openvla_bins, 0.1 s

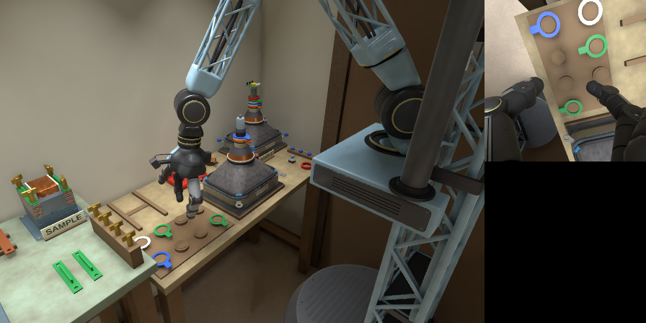R -162 117 860, -13 91 40, -50 -41 76, 63, tips 0 -44 176, 30 125 157, 0 42 178, -30 124 157. Camera 646, -1 -88 -48

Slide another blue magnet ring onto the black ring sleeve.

118 142 122 127 138 137 107 128 128 128 128 128 128 128 128 128 128 128 128
